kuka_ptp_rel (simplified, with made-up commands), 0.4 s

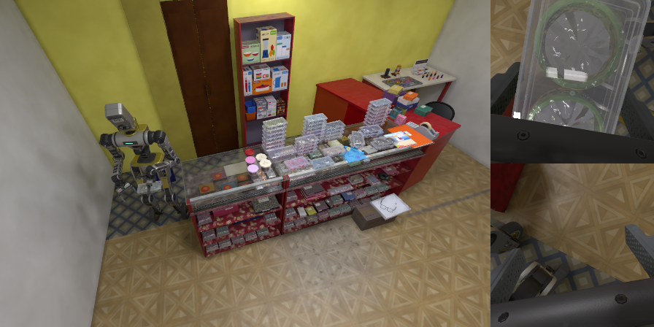R joints -27 9 -11 118 -162 72 -41, 267 -134 747, 25 32 -91, 79 -62 0, 110. L joints -9 11 -24 131 -157 104 -46, 266 74 854, 6 -34 -94, -99 -17 0, 100. Torso joints 474. Base. Camera 1664 933 2359, -74 -1 -68, 4 100 -5

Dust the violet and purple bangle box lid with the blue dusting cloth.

L: GRIP(93.2)
SET_base({forward 17.1, left 0.1, turn_left 2.65})
